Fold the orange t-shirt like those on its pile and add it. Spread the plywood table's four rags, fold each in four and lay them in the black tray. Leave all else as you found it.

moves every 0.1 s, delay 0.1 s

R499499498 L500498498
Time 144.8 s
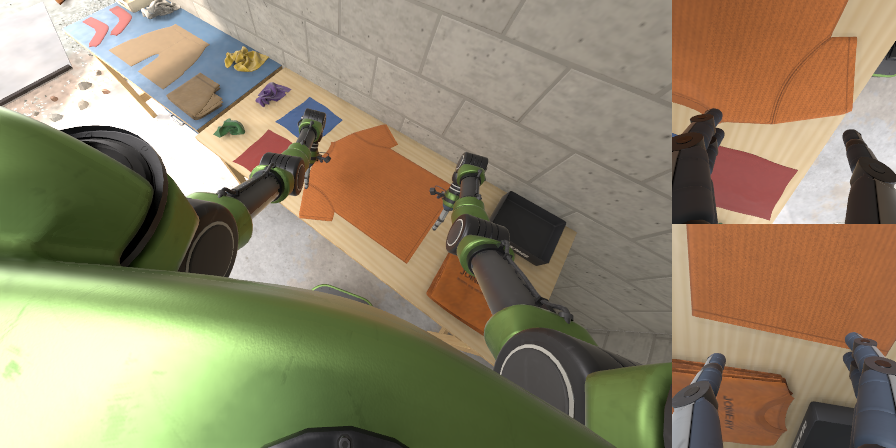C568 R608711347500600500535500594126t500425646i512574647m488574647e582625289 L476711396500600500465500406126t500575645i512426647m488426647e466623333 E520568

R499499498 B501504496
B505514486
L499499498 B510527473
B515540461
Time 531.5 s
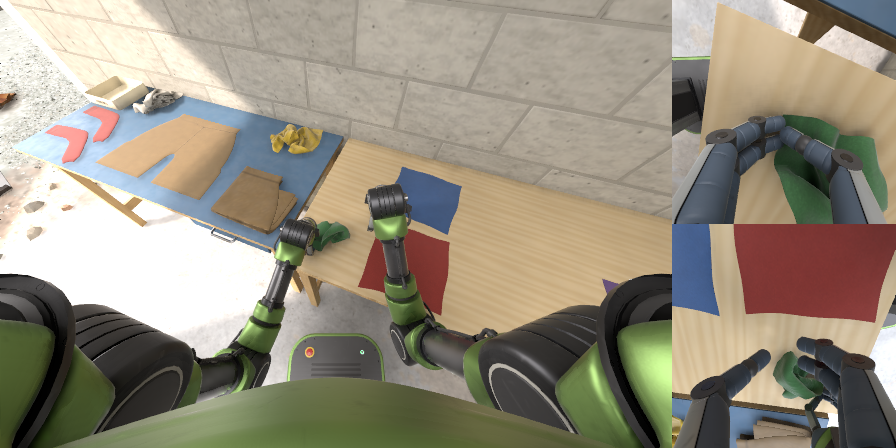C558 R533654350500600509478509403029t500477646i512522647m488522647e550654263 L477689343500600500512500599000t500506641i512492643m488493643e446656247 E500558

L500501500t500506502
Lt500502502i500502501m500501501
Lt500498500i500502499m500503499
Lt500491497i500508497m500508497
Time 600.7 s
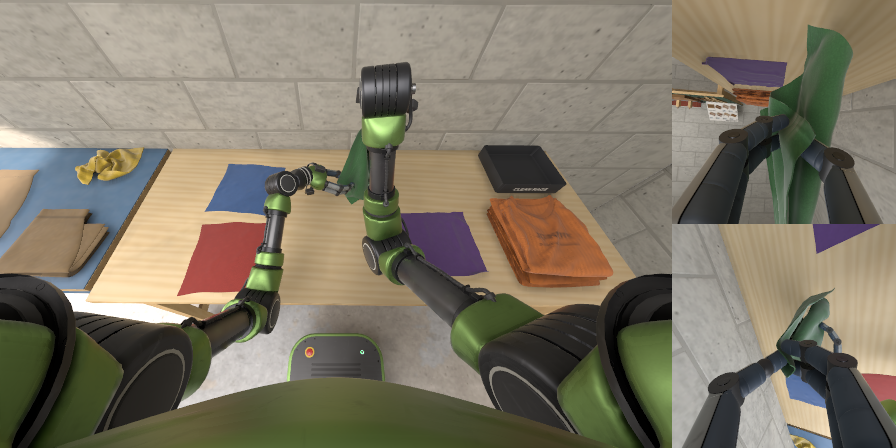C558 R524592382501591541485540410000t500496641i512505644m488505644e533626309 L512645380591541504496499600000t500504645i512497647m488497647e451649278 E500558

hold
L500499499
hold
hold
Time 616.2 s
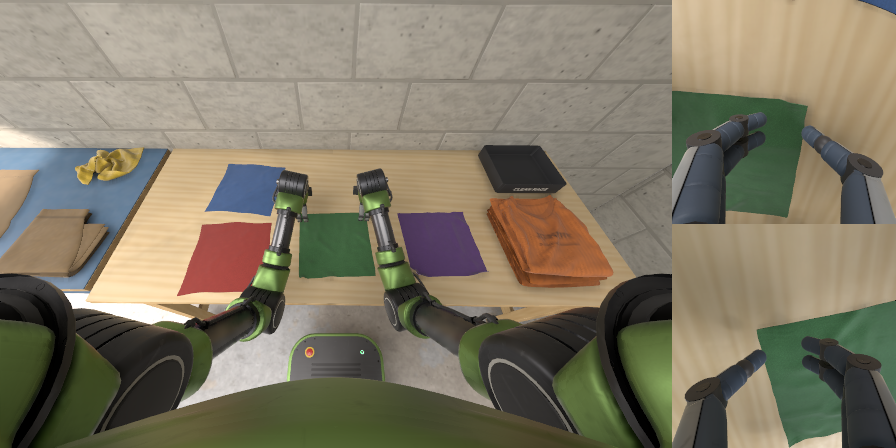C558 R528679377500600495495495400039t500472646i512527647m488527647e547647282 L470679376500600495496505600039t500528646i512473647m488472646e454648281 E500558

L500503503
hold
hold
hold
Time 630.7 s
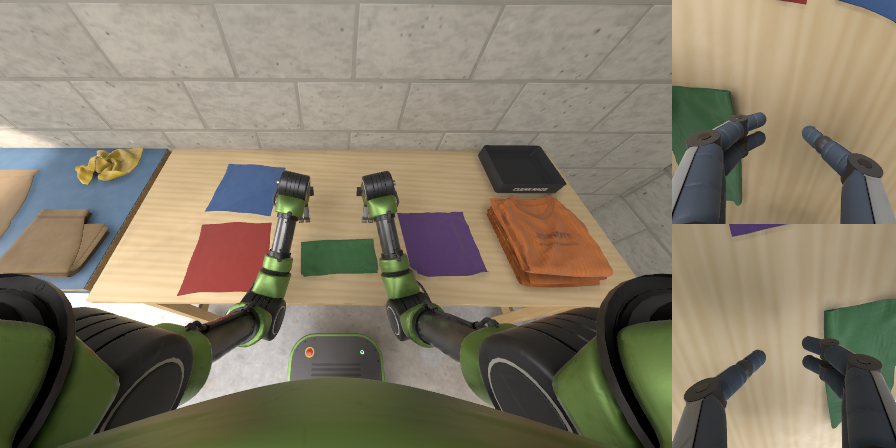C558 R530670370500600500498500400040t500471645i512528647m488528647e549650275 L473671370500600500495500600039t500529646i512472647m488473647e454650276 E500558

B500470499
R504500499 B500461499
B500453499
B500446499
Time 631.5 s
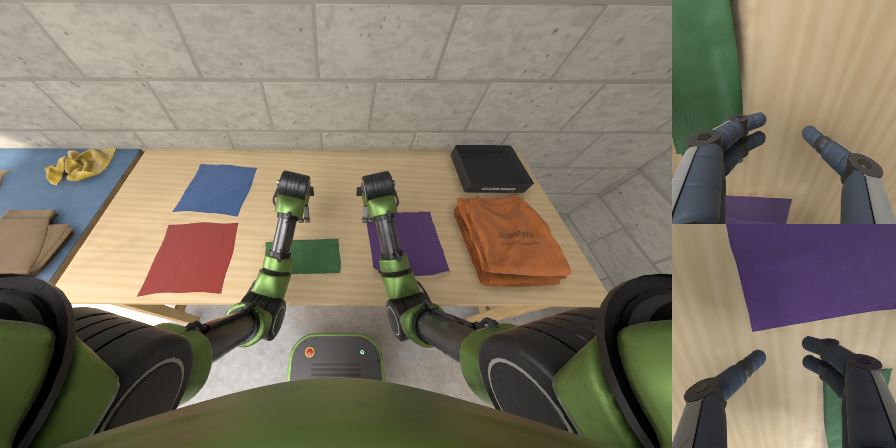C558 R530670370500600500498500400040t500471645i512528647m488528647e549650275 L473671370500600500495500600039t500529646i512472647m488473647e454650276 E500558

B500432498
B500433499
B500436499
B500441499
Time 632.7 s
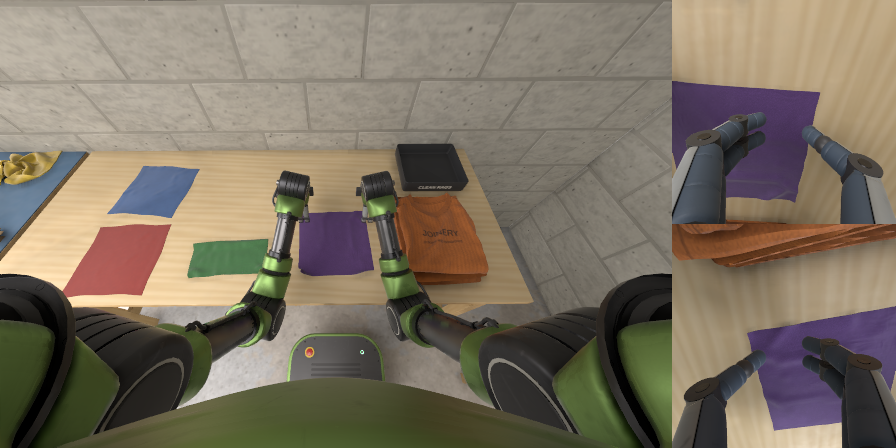C558 R529670370500600500498500400040t500471645i512528647m488528647e547650275 L472670370500600500495500600039t500529646i512472647m488473647e452650276 E500558

hold
hold
hold
R500502502 L500502502
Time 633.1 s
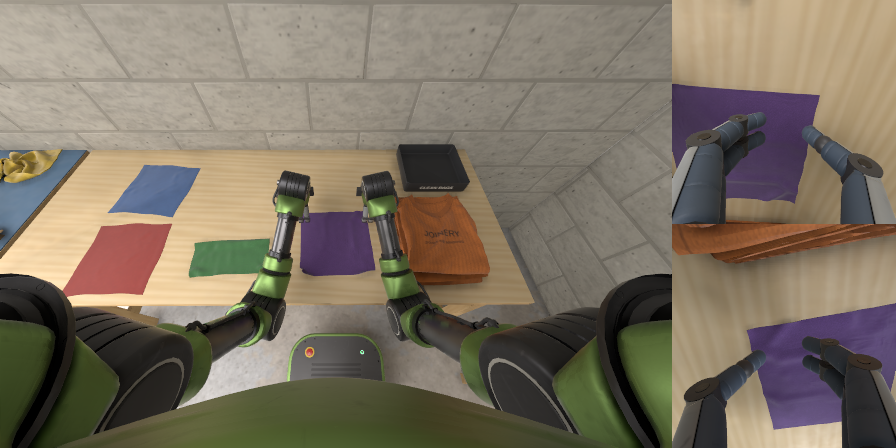C558 R530670370500600500498500400040t500471645i512528647m488528647e549650275 L473671370500600500495500600039t500529646i512472647m488473647e454650276 E500558

R497505506499500500500 L498505505
R495510512499499500500 L496510510499500500500
R493513516498499500500 L495513513498500500500
R493517518498499500500 L495516515498500500500
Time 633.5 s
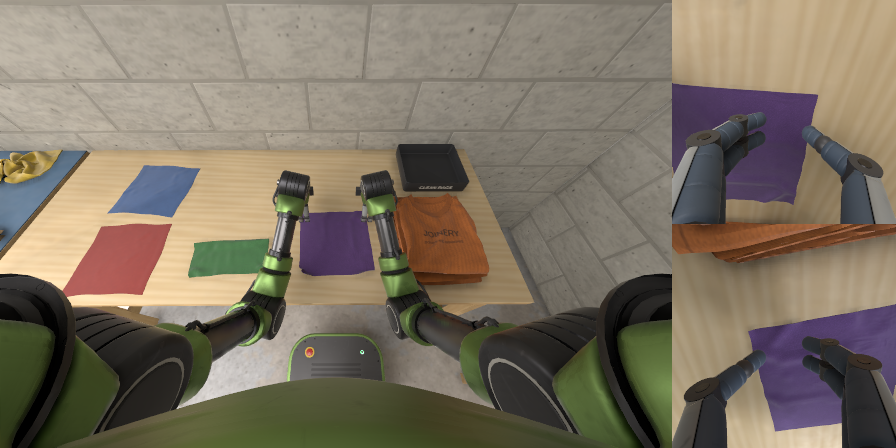C558 R529672371500600500498500400040t500471645i512528647m488528647e548650277 L472672371500600500495500600039t500529646i512472647m488473647e454650277 E500558

R493518519498499500500 L495518516498500500500
R494521517498499500500 L496520514498500500500
R495522514498499500500 L497522512
R496525510 L498524509499499500500
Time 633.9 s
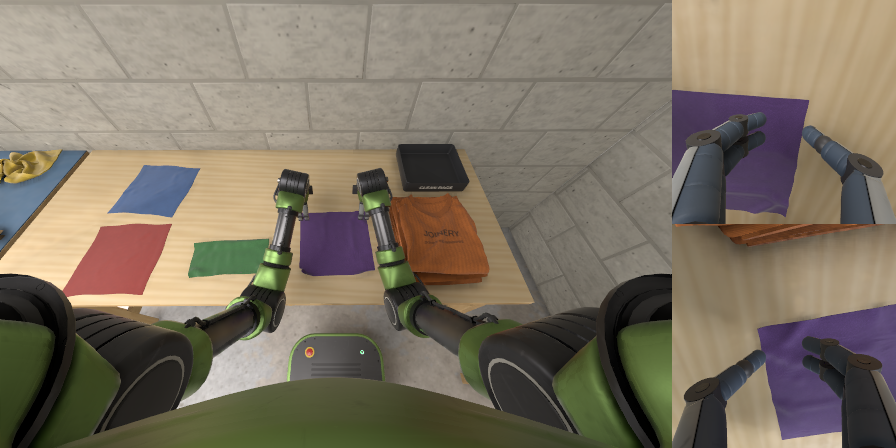C558 R527678377500600497499497400040t500471645i512528647m488528647e547648281 L471678376500600497495503600039t500529646i512472647m488473647e454648280 E500558

R497525508 L498525507
R498522505 L499522504
R499518503 L499518502500500500500
R500511501 L500511500
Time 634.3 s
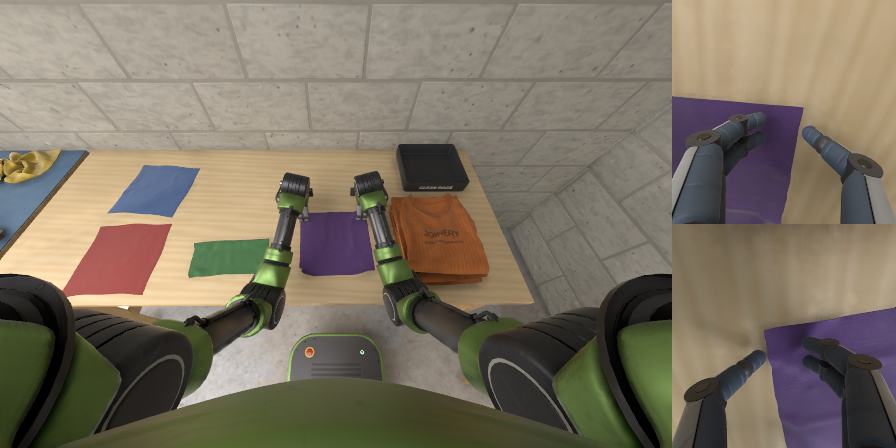C558 R526685380500600495500495400040t500471645i512528647m488528647e546647283 L470685379500600496494504600039t500529646i512472647m488473647e454648281 E500558

L500506499
hold
hold
Ri500498499m500499499 Lt500499500i500501500
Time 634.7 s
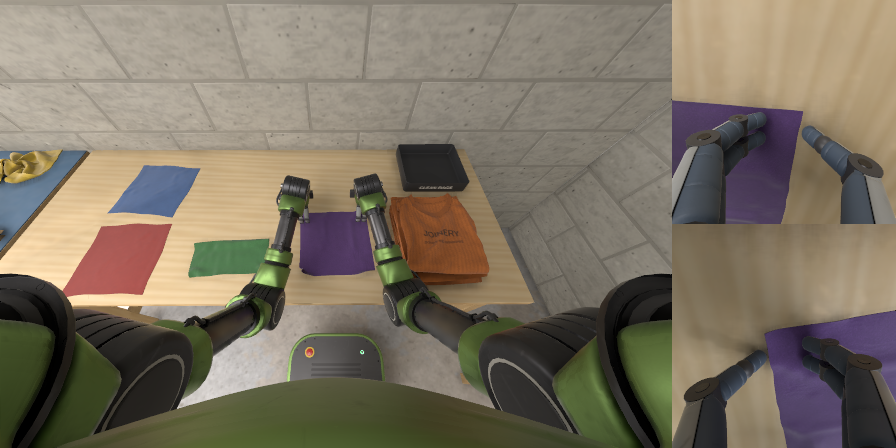C558 R526688381500600496500496400039t500472645i512528647m488528647e546647283 L470688380500600496495504600039t500529646i512472647m488473647e453648281 E500558

R500502498t500504499i500495499m500496499 Lt500495499i500504499m500503499
Rt500511497i500490497m500490497 L500502498t500489497i500509498m500509498
R500502497t500514496i500489497m500488497 L500502497t500485495i500512497m500512497
R500501497499500500500t500520493i500485495m500485495 Lt500480493i500516496m500516496
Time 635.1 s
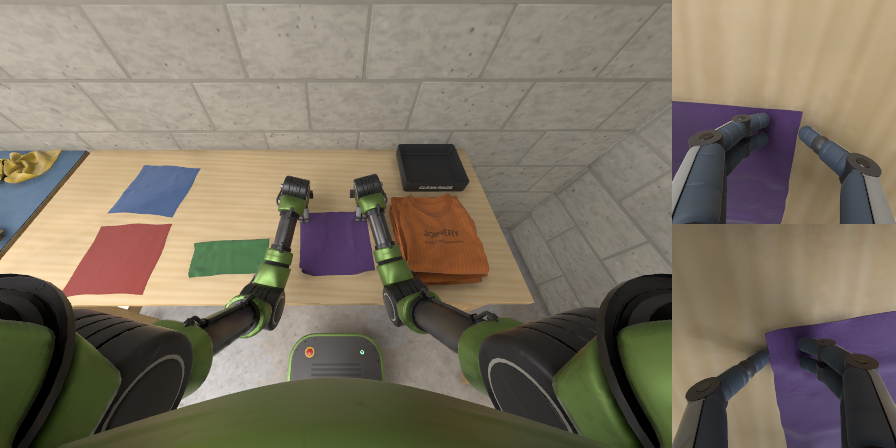C558 R526688381500600496500496400027t500478643i512522645m488522645e546647283 L470688380500600496495504600028t500522644i512478646m488477645e453648281 E500558

R500500497t500518494i500485496m500486496 L500500497499500500500t500482493i500516495m500515496
R500499497499500500500t500512496 Lt500489496i500511497
Rt500503500i500495500m500495500 L500499498499500500500t500498501i500504500m500504500
Rt500498503i500499502m500499502 L500499498t500504504i500499502m500499502
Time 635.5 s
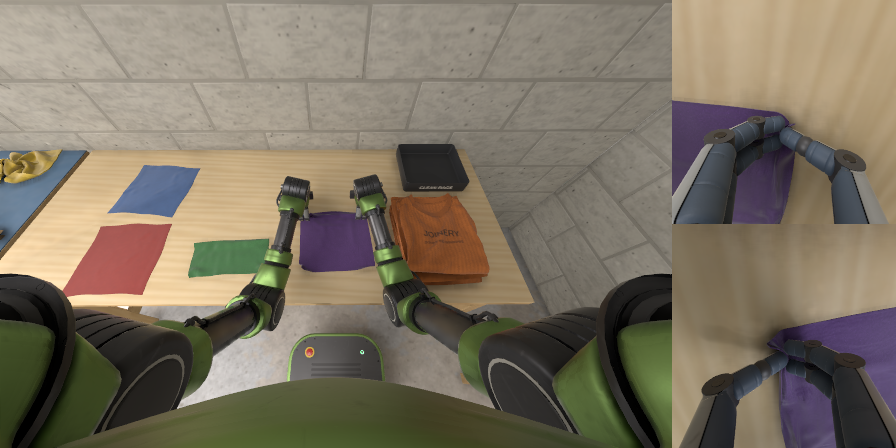C558 R526689380500600495500495400000t500495638i512509642m488508641e546647282 L470689379500600495495505600000t500504637i512493642m488492642e453648281 E500558

R500499498499500500500t500496503i500501502m500501502 Lt500505505i500497503m500497503
Rt500495504i500503502m500503502 L500499498499500500500t500506504i500496502m500496502
R501500498t500493504i500505502m500506503 Lt500507503i500494502m500495502
R501500498t500492504i500507503m500507503 L500500498t500509503i500493502m500494502
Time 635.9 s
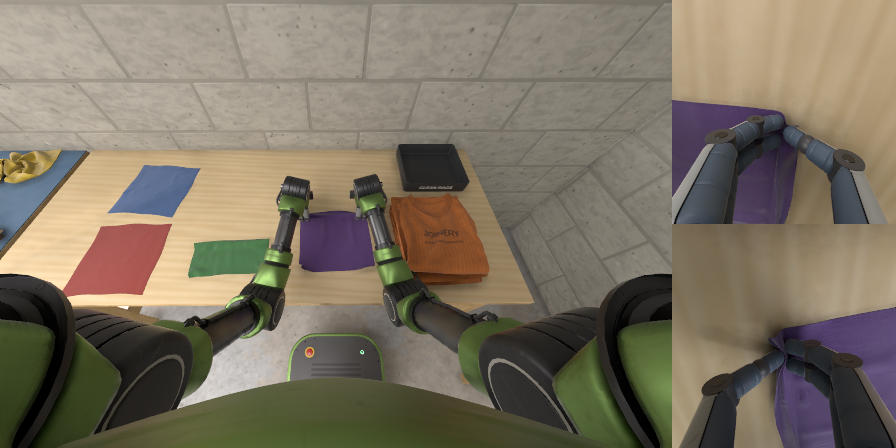C558 R526688380500600494500494400002t500490642i512510644m488510644e546647283 L470688378500600494495506600002t500509642i512490644m488489644e453648281 E500558

R500500498499500500500t500494503i500504502m500504502 L500500498499500500500t500506503i500496502m500496502
R500501498 L500501498t500501501i500501500m500501500
R500501498498500500500m500501501 L500501498t500495499i500507498m500506498
Rt500504499i500496499m500496499 L500502498498500500500t500487494i500513495m500512495
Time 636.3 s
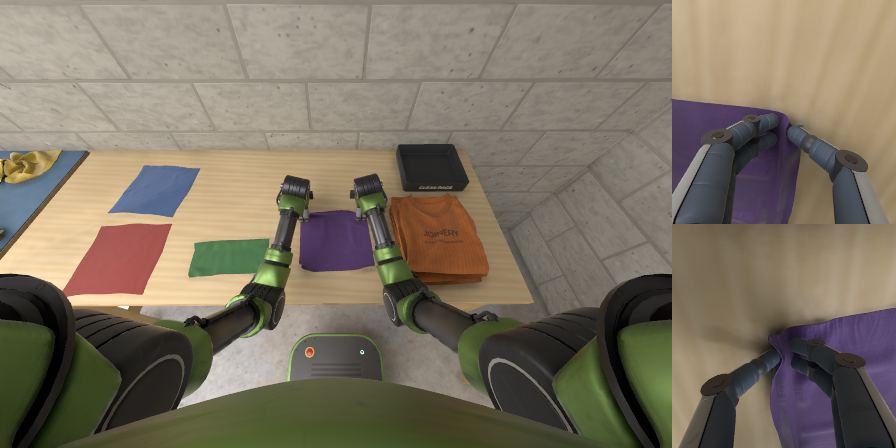C558 R526688380500600494500494400011t500487644i512514646m488514646e546647283 L470688378500600494495506600009t500512644i512486646m488486646e453648282 E500558

R500502498t500511495i500490496m500490496 Lt500503502i500499501m500499501
R500502497498500500500t500519491i500484493m500484493 L500500498498500500500t500500501i500501501m500501501
Rt500519490i500484493m500484493 L500499497498500500500t500494498i500506498m500506498
R500499498498500500500 L500501497498500500500t500484491i500515493m500516493
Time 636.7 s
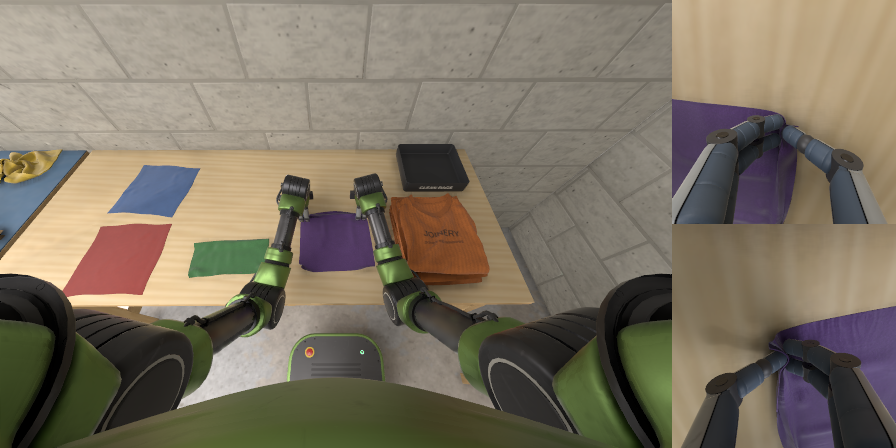C558 R526689379500600492500492400000t500495641i512508644m488507644e546647283 L470688378500600492495508600000t500507642i512491645m488490645e453648281 E500558

R500499498498500500500 L500501498498500500500t500484491i500515493m500515493
R500499498497500500500i500487494m500487494 L500500498498500500500t500485492
L500500498498500500500
R500499498498500500500 L500500498498500500500
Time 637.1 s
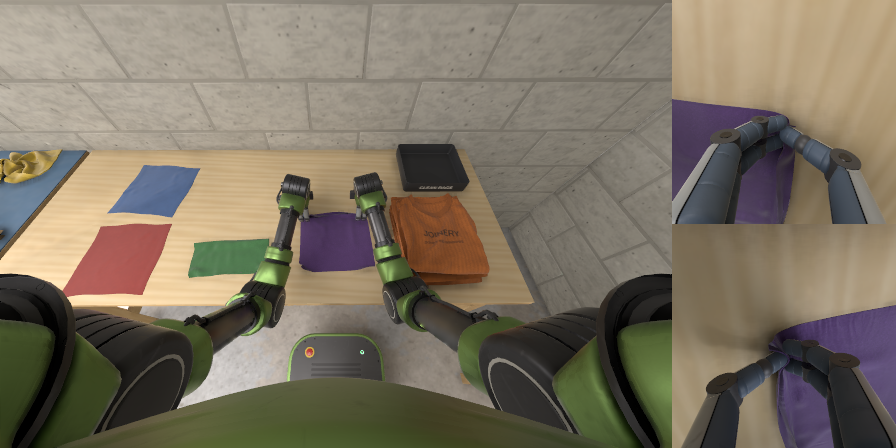C558 R526689378500599489500489401000t500495641i512507644m488507644e546646284 L470689377500599489495511599000t500504641i512495644m488494644e454648282 E500558

hold
hold
hold
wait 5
R500495497502500500500 L501495497502500500500
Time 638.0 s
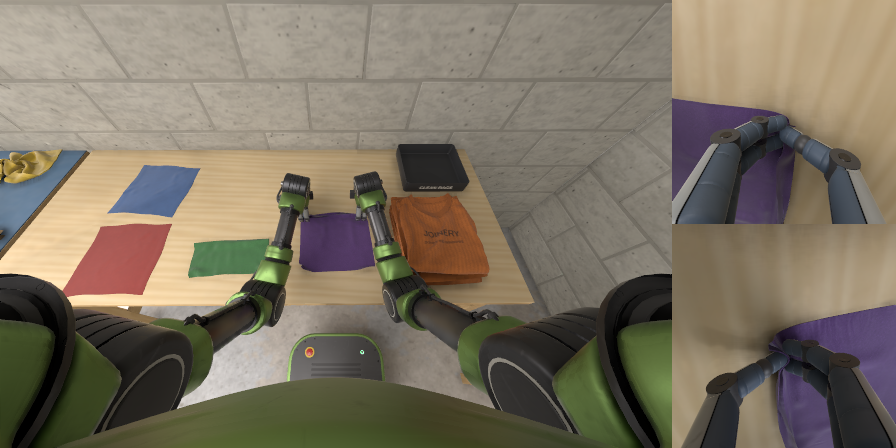C558 R526689378500599488500488401000t500495641i512507644m488507644e546646285 L470689377500599488495512599000t500504641i512495644m488494644e454647283 E500558

R500489494504500501500 L501490494504500500500
R501482488506499501500 L501482489506500500500
R502477483508499501500 L501477484508500500500
R502475479511500500500 L502474480511500500500m500514494
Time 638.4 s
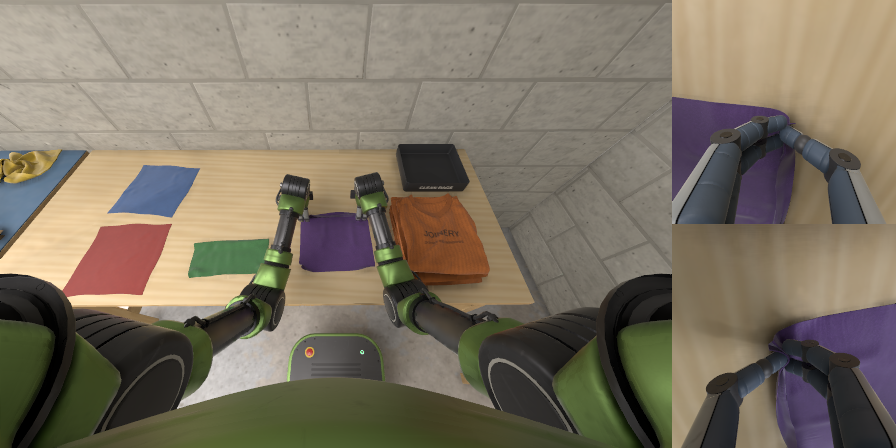C558 R526685376499600492500492400000t500495641i512507644m488507644e547647282 L470685375500600492495508600000t500504641i512495644m488494644e453648280 E500558

R502475477513500500500 L502474477513500501500
R502476475514500500500 L502476475514500501500
R502478474514500501500 L502478473514500501500t500485492
R502481471515500501500 L502481471515499501500
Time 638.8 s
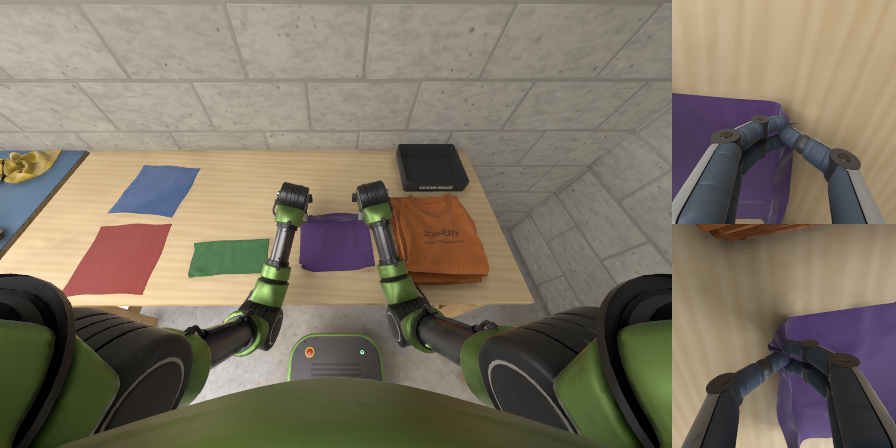C558 R527678370499600506500506400000t500495641i512507644m488507644e548651272 L471678369500600506495494600000t500504641i512495644m488494644e452652271 E500558

R502484469515499501500 L503484469515499501500
R503487467516499500500 L503487467516499501500i500513494
R503490466516500501500 L503490466516500501500
R503495466516500501500 L503495465516500500500
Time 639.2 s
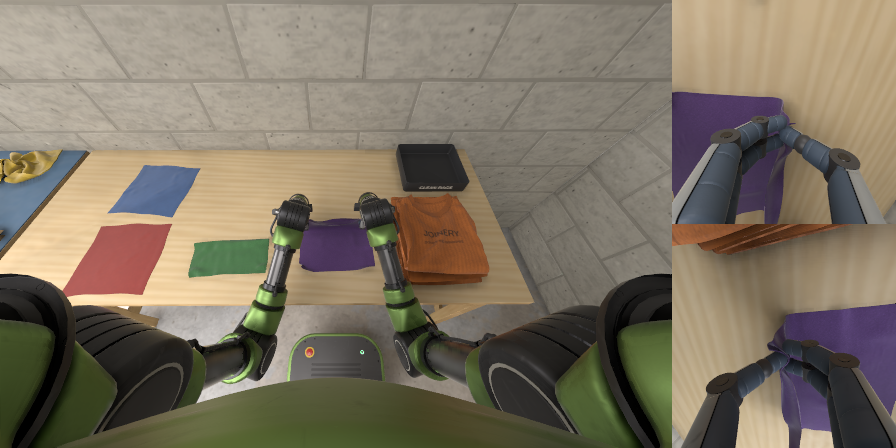C558 R527673361499597523501523403000t500495641i512507644m488507644e552655258 L472673360498597523494477597000t500504641i512495644m488494644e449655256 E500558

R503501466515500501500 L502501465515500500500
R503507467515500500500 L502507466515500500500
R503511468514499500500 L502511468514500501500
R503514469512499500500 L502514469512500501500
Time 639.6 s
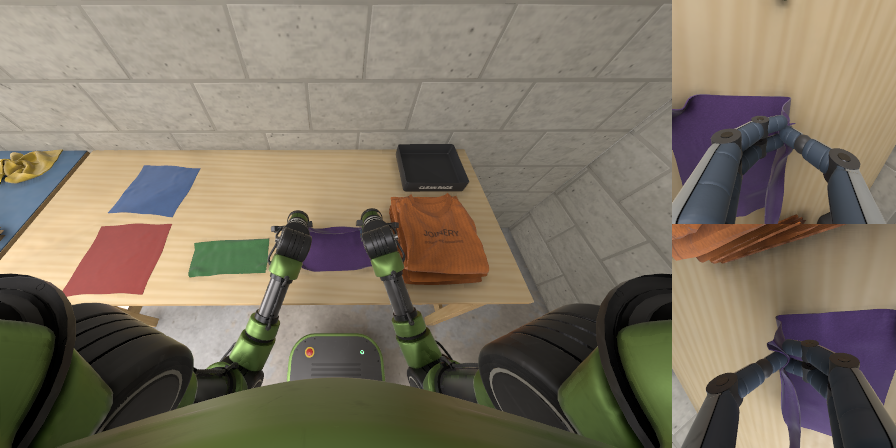C558 R528673352498592538500538408000t500495641i512507644m488507644e558656240 L472673350498592538494462592000t500504641i512495644m488494644e443656239 E500558

R502517470510499501500 L503517471510500501500
R502520473509499501500 L503520473509500500500
R502522475508500500500 L503522475508500500500
R501521480506500500500 L502521480506500500500
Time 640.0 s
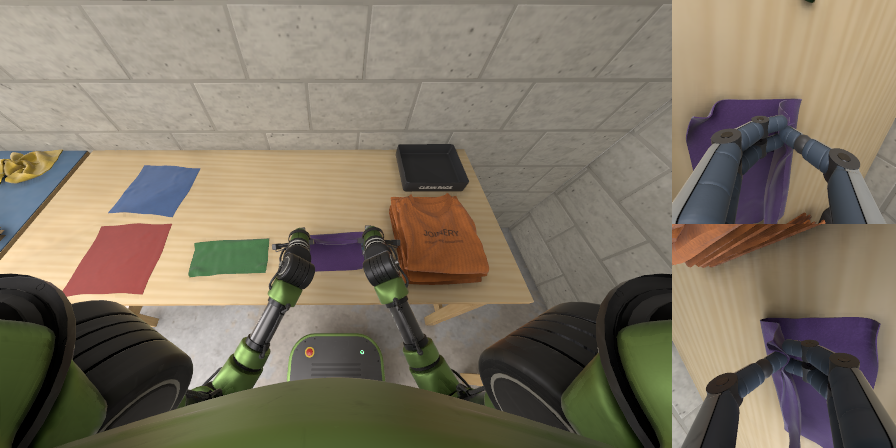C558 R529679342497587550501550413000t500495641i512507644m488507644e567652222 L473679341497587550494450587000t500504641i512495644m488494644e433652224 E500558

R501517484504500500500 L501517484504501500500
R500512490 L500511490
L500506495
R500502498 L500502498501500500500
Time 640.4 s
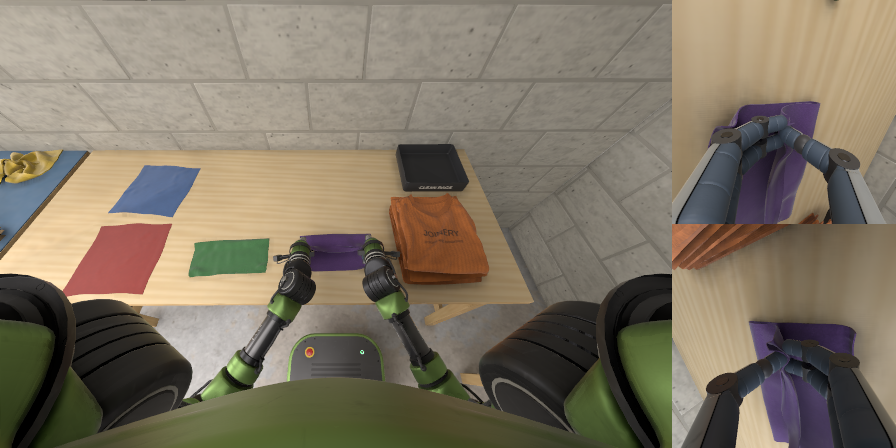C558 R529684339497585552501552415000t500495641i512507644m488507644e570651218 L473684337498585552494447585000t500504641i512495644m488494644e430651221 E500558

hold
hold
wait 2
R500500500501500500500
R500500498
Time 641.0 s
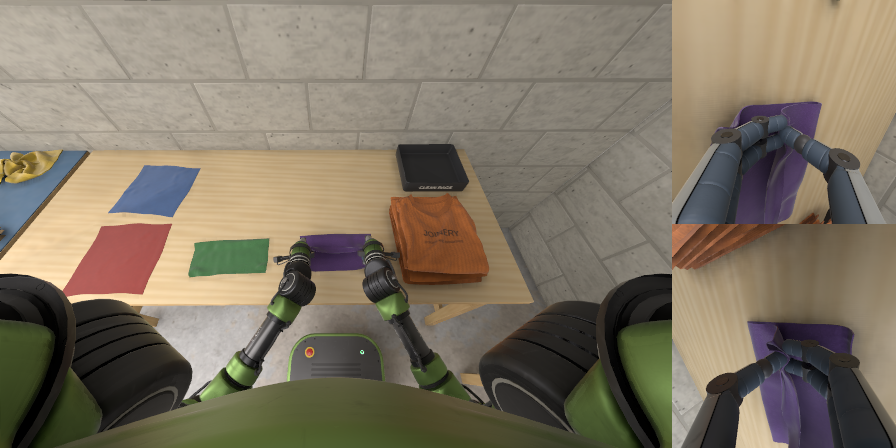C558 R529684339497585553501553415000t500495641i512507644m488507644e570651218 L473684337498585553494447585000t500504641i512495644m488494644e429651220 E500558

R500500496 L500500499
R500500492 L500501498
R501500489 L500501497
R501500485 L500501496
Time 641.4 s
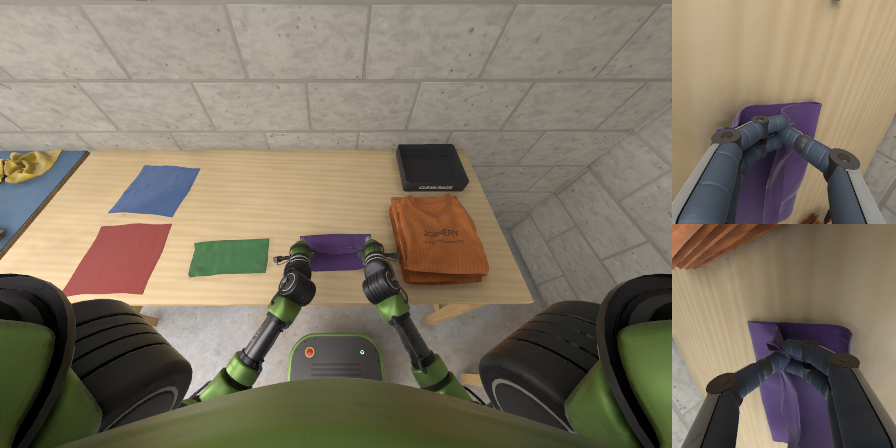C558 R529684337497585553501553415000t500495641i512507644m488507644e571650216 L473684337498585553494447585000t500504641i512495644m488494644e429651220 E500558

R500500484 L500501495
R500501485 L500500495
R500501487 L500500496
R500500491 L500500497
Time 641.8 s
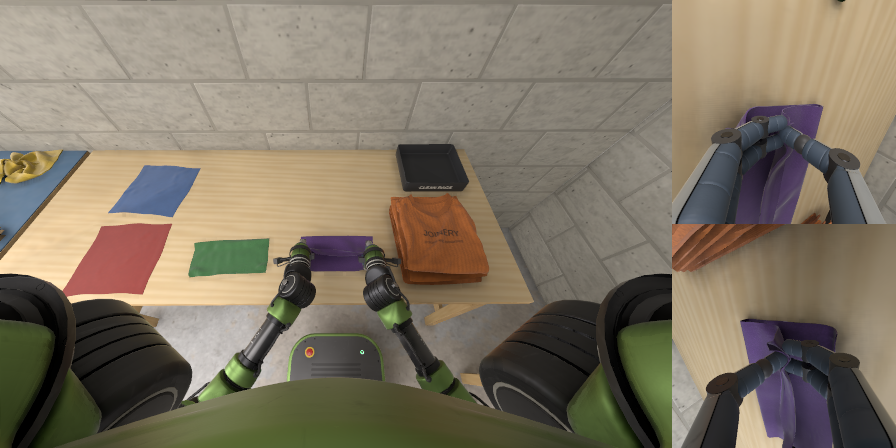C558 R529684333497585553501553415000t500495641i512507644m488507644e574649214 L473685336497585553494447585000t500504641i512495644m488494644e428650219 E500558

R500500494
hold
hold
hold
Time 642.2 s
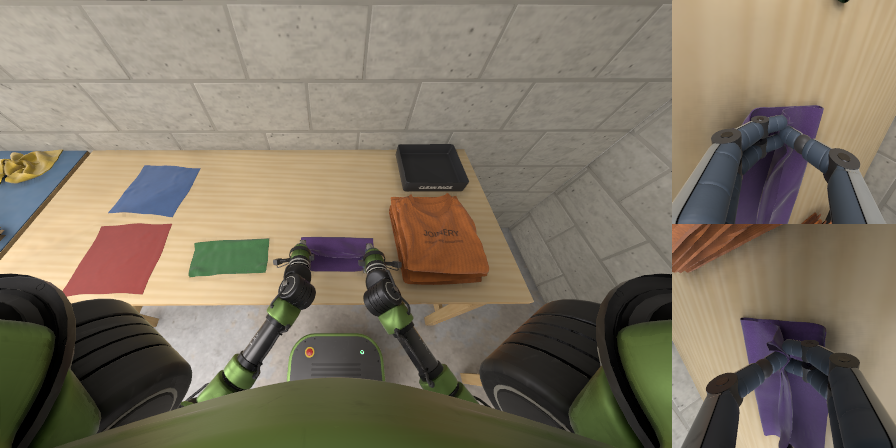C558 R529685331497585553501553415000t500495641i512507644m488507644e576648213 L473685335498585553494447585000t500504641i512495644m488494644e428650219 E500558

R500499499499500500500
Rt500513493i500488495m500489495 L500499499499500500500
R500499498498500500500t500511494i500490496m500490496 L500499498498500500500t500490495i500509496m500510496
R500499498497500500500t500510495i500491496m500491496 L500498498497500500500t500501501i500499500m500501500
R500499497497500500500t500506498i500494498m500495498 L500498497497500500500t500509504i500493502m500494502
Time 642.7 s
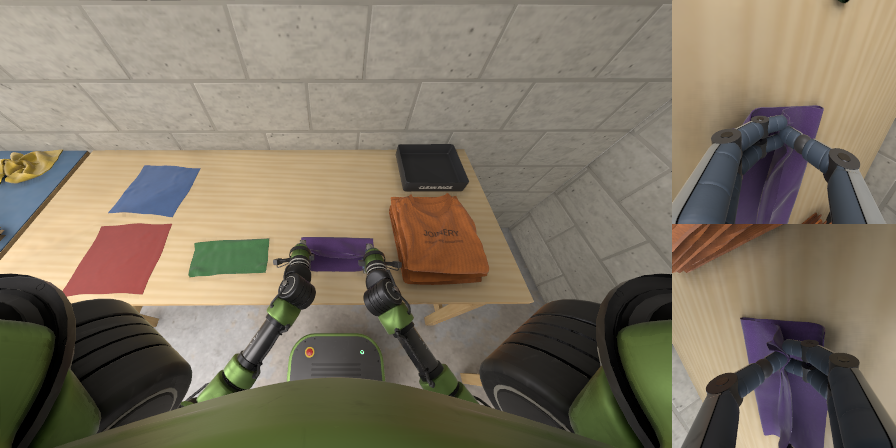C558 R529684331497585552501552415000t500495641i512507644m488507644e576648213 L473685335498585552494448585000t500504641i512495644m488494645e428650219 E500558

R500498496496500500500t500497502i500502501m500502501 L500498496496500500500t500513504i500490502m500491502
R500499495495500500500t500490504i500507503m500507503 L501499495495500500500t500513504i500490502m500491502
R500499495494500500500t500487504i500510503m500510503 L501499495494500500500t500507501i500494501m500494501
R500499495494500499500t500489503i500509502m500509502 L501500495494500500500
